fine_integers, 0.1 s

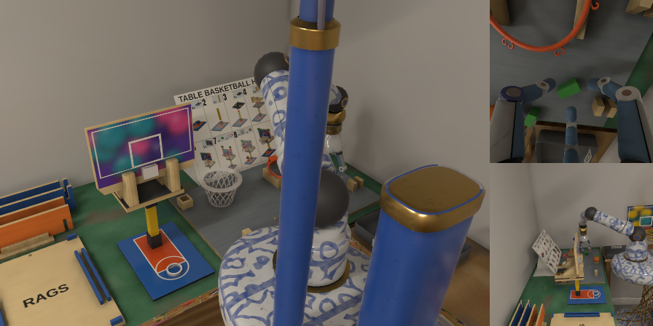R 434 -371 871, -1 0 -100, -32 -95 0, 54, tips 0 -35 147, 30 18 146, -30 18 146. Base. Camera -461 493 1657, 72 -45 -53, -52 -85 1
43367,-37068,87109,-30987,5076,169,5412,0,-3513,14673,3026,1755,14643,-3026,1774,14632,0,0,0

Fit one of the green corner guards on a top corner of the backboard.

42822,-37624,85884,-30959,5217,174,5402,0,-3521,14671,2991,1798,14636,-3030,1784,14626,21,7,0
